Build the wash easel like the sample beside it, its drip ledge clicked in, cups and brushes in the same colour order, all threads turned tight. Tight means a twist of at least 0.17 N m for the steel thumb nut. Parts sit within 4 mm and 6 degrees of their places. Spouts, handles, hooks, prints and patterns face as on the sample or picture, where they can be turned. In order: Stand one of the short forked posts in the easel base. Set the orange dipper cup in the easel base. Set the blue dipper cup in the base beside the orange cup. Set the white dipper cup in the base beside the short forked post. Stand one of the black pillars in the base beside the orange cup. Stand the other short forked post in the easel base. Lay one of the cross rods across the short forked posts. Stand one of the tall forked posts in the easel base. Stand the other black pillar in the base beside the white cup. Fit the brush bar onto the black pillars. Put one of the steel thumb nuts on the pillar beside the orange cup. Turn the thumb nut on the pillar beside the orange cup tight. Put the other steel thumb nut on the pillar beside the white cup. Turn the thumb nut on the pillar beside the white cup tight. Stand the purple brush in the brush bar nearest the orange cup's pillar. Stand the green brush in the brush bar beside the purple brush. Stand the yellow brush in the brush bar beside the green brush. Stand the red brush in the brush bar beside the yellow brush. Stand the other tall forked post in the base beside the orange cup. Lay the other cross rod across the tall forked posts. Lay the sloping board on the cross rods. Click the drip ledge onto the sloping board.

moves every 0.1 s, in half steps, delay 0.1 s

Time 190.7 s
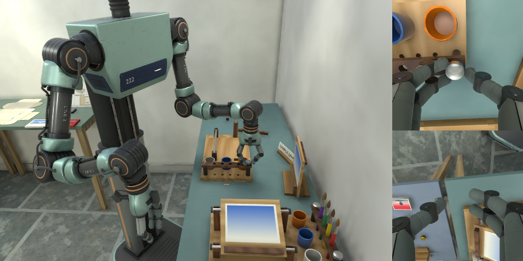C529 R457648372510599495518503598029t500476646i512523646m488523646e384615409 L544671478500600500598500478018t500517644i512480648m488485647e481622525

Li500505499m500505498
Lt500498500m500506498
Li500506499m500507498
Li500506498m500507497
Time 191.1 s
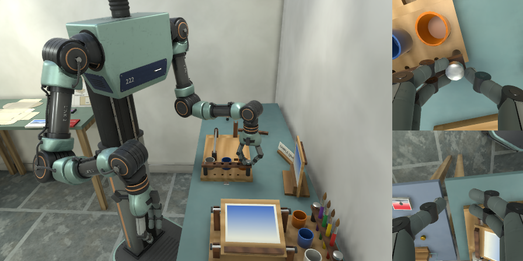C529 R457648372510599495518503598029t500476646i512523646m488523646e384615409 L544671478499600500590501456017t500517644i512481648m488485647e481622525

Lt500504500i500502498m500503497
L503498505499496498500i500501498
L503498505499488498500i500501498
L502496503502472499500t500501500m500503498
L502496503502446499500t500499500
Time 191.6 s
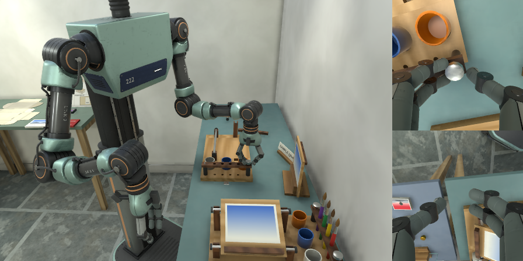C529 R457648372510599495518503598029t500476646i512523646m488523646e384615409 L544671478500600500592500461022t500520644i512480646m488483646e481622525

L501496504500412500500i500501499m500504498
L501496504500386500500
L501496504500374500500m500505498
L500498503500372500500
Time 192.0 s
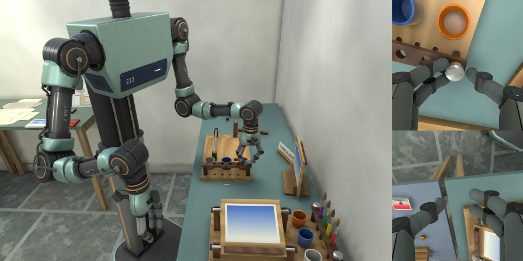C529 R458648372510599495518503598029t500476646i512523646m488523646e384615409 L544671478500600500598500521021t500519644i512480646m488482646e481622525

L500498503500372500500m500506498
L500498503500374500500
L497496502500374500500i500500501
L497498502500376500500
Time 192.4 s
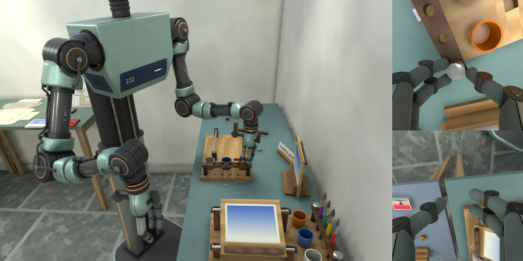C529 R457648372510599495518503598029t500476646i512523646m488523646e384615409 L544671478500600500545500589020t500519644i512480646m488485645e481622526

L497498502500374500500
L497500502500396500500i500499500m500501500
L497500502500442500500m500499501
L496500501m500497501
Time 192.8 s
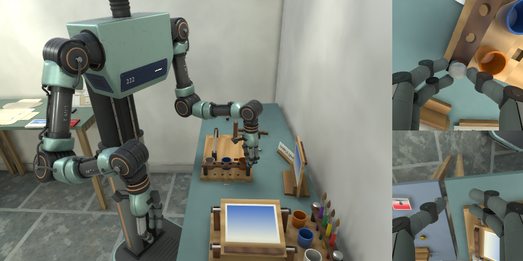C529 R458648372510599495518503598029t500476646i512523646m488523646e384615409 L544671479500600500470500596020t500520645i512480647m488487644e481622526

Lt500499499m500497501
hold
L498498501t500502501i500505500m500501502
Lt500503501
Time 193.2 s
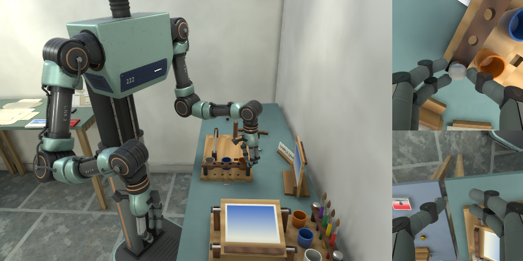C529 R458648372510599495518503598029t500476646i512523646m488523646e384615409 L544671479500600500467500594021t500520644i512479647m488485645e481622526

Li500505500m500503501
Li500505500m500505500
Li500502500m500506500
Lt500490497i500508497m500508496
Lt500477490i500517492m500517491
Lt500468483i500525487m500525486
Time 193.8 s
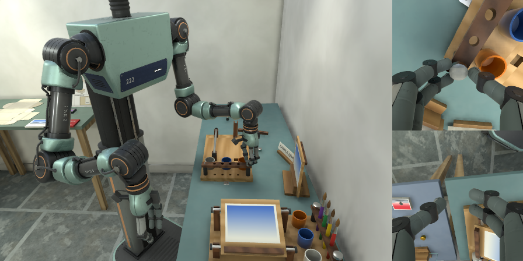C529 R458648372510599495518503598029t500476646i512523646m488523646e384615409 L544671478500600500467500595018t500521645i512485647m488488647e481622526

Lt500474488i500521490m500520490
Lt500481492i500518492m500515493
hold
Lt500478490i500521491m500517492
Lt500475487i500523489m500520490
L498496501500514500500t500472484i500525487m500522488
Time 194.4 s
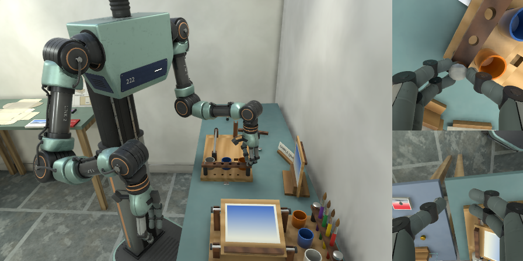C529 R458648372510599495518503598029t500476646i512523646m488523646e384615409 L544671479500600500467500595013t500518644i512486646m488490645e481622526

L498496501500540500500t500471484i500527487m500523488
L498496501499562498500t500471485
L500496500499574498500
L501494502500572500500
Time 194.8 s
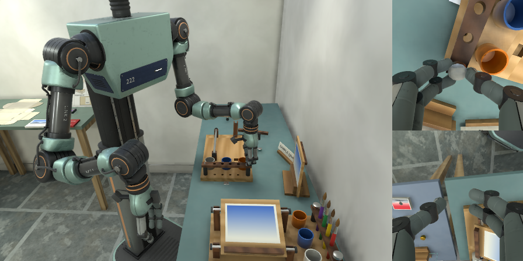C529 R458648372510599495518503598029t500476646i512523646m488523646e384615409 L544671479500600501484499599013t500518643i512485646m488491645e481622526

L501494502500560500500
L501496502500544500500
L501496502500522500500
hold
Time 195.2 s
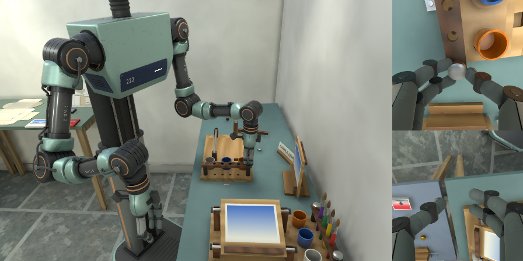C529 R457648372510599495518503598029t500476646i512523646m488523646e384615409 L544671478500600500530500595012t500517643i512485646m488491645e481622526

hold
L502496503499526498500i500528486m500522489
L502496503499550498500
L502494503499542498500
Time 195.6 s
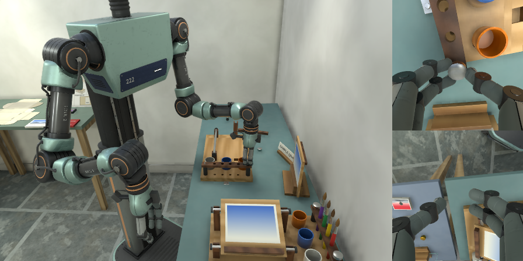C529 R457648372510599495518503598029t500476646i512523646m488523646e384615409 L544671478500600500541500591012t500517643i512485646m488491645e481622526

L502496503500518500500
hold
hold
L502496503499526498500
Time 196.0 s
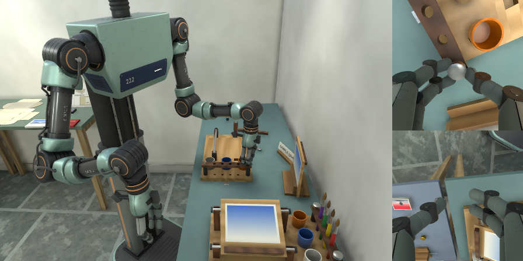C529 R457648372510599495518503598029t500476646i512523646m488523646e384615409 L544671478500600500558500582012t500517643i512485646m488491646e481622526

L502496503499548498500
L502496503500540500500t500473486i500529485
hold
hold
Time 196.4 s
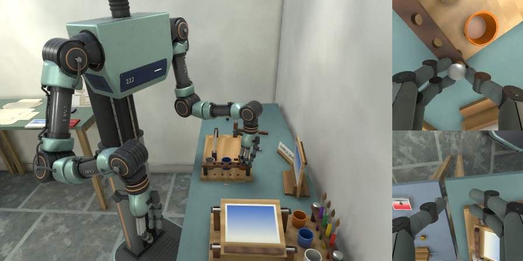C529 R457648372510599495518503598029t500476646i512523646m488523646e384615409 L544671478500600500574500567012t500517643i512485646m488491646e481622526

hold
L502494503499528498500
L502496503499550498500
L503496505499542498500
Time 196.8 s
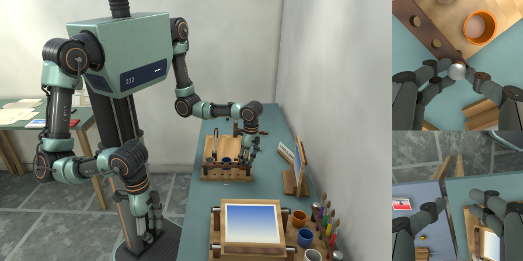C529 R457648372510599495518503598029t500476646i512523646m488523646e384615409 L544671478499600500579501561012t500517643i512485646m488491646e481622526

hold
hold
hold
L505494504502518499500t500486494i500516493m500512495
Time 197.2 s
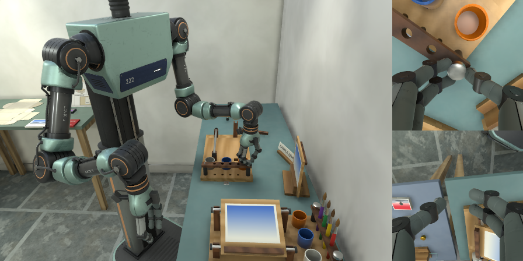C529 R457648372510599495518503598029t500476646i512523646m488523646e384615409 L544671478499600500589501545012t500517643i512485646m488491646e481622526

L505494504502542499500t500501500i500501500m500501500
L505496504499572498500i500501500m500500499
L504496502499592498500i500502500m500501499
L502498503500604500500t500499500
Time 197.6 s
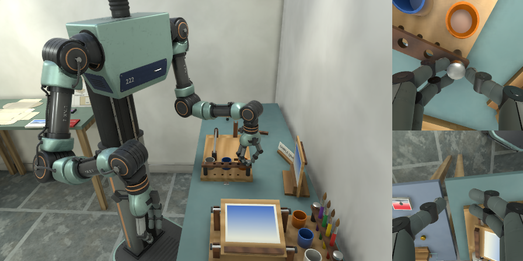C529 R457648372510599495518503598029t500476646i512523646m488523646e384615409 L544671478499600500596500527016t500518644i512482647m488488647e481622525

L502500503500600500500t500499500m500503499
L503500505499566498500t500497500i500506498m500504499
Lt500496500i500507498m500505499
Li500508497m500506498
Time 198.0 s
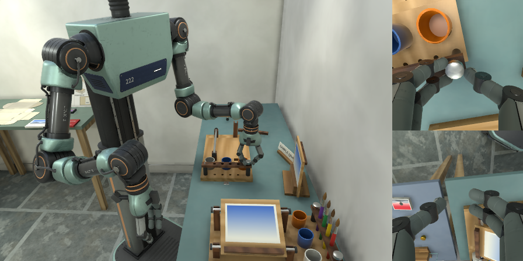C529 R457648372510599495518503598029t500476646i512523646m488523646e384615409 L544671477499600500591500458017t500517643i512480648m488486647e481622525

L505500507502500499500t500497499i500509497m500507497
Lt500496499m500508497
Li500510497m500509497
Lt500499499i500507497m500505498
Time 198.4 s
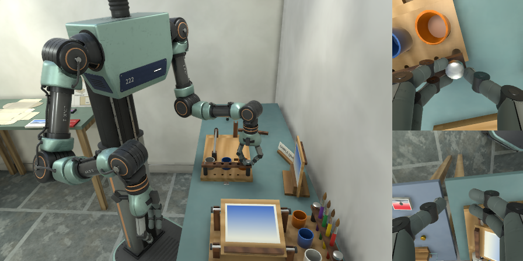C529 R457648372510599495518503598029t500476646i512523646m488523646e384615409 L544671477500600500590500456015t500516644i512480648m488487647e481622525

L506498505500498500500t500501498i500506496m500504497
L506498505500494500500
L506498505499480498500t500501499m500504497
L506498505500460497500
L505496507502424499500m500504498
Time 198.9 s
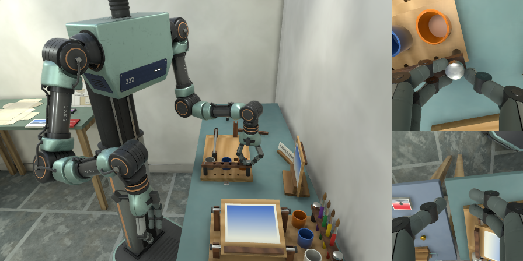C529 R457648372510599495518503598029t500476646i512523646m488523646e384615409 L544671477499600500592501461017t500517643i512480646m488486646e481622525

L505496507500394500500t500500501i500506498
L503496505500378500500
L503496505500376500500i500505499
L501496504502374499500
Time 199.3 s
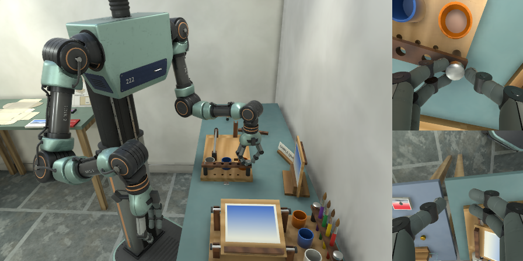C529 R457648372510599495518503598029t500476645i512523646m488523646e384615409 L544671478500600500597500524018t500518643i512481646m488485646e481622525

L501498504502372499500m500505498
L500498503500372500500
L500498503499372498500i500504499
L498496501499370498500i500503500m500504499
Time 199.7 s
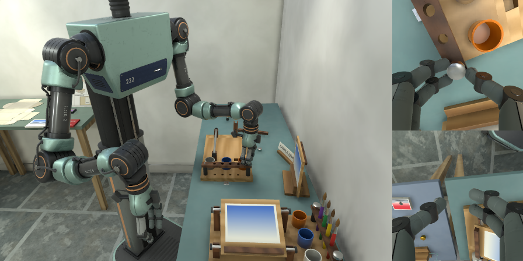C529 R457648372510599495518503598029t500476646i512523646m488523646e384615409 L544671478500600501545500589017t500518644i512482646m488487645e481622526

L498498501500382500500t500499499
L498498501500424500500i500501500
L498498501500468500500m500502500
Lt500497499i500499500m500501500
